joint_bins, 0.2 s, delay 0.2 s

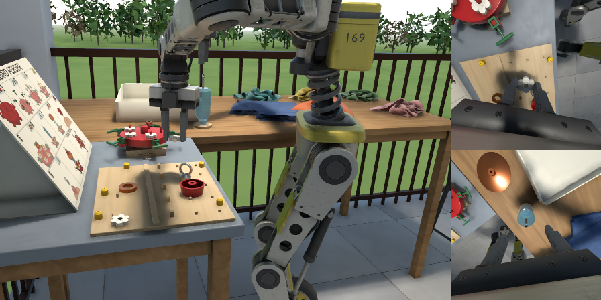R joints 129 61 -124 121 -74 82 -127, 368 -258 1047, 0 0 -100, 0 -100 0, 76. L joints 94 56 -113 121 -99 72 -27, 360 217 904, 0 1 -100, -100 6 0, 32. Torso joints 445. Base. Camera 157 1058 1163, 9 -94 -32, -99 -10 3

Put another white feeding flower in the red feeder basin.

128 128 128 128 128 128 128 176 126 94 137 102 138 133 90 0 128 128 128 128
